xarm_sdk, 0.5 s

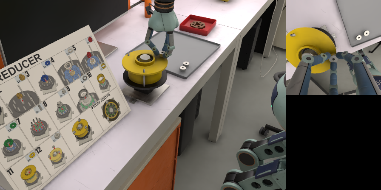R 423 120 140, 0 0 -100, -85 -53 0, 19, tips 0 -17 146, 15 8 146, -15 9 146. Base. Camera -3 918 657, 42 -67 -61, -85 -53 0
arm.set_servo_cartesian([423.4, 120.3, 139.5, 179.9, -0.1, -57.7])
arm.set_gripper_position(111)
arm.move_thumb(0.0, -16.9, 145.7)
arm.move_index(15.1, 8.1, 146.0)
arm.move_middle(-15.2, 9.4, 146.1)
base.move(0.0, 0.0, 0.0)

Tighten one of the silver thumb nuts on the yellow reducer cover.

arm.set_servo_cartesian([422.9, 120.7, 139.9, 180.0, -0.1, -39.8])
arm.set_gripper_position(154)
arm.move_thumb(0.0, -20.5, 145.8)
arm.move_index(18.1, 10.0, 146.2)
arm.move_middle(-18.6, 11.3, 146.3)
base.move(-0.1, 0.0, 0.0)
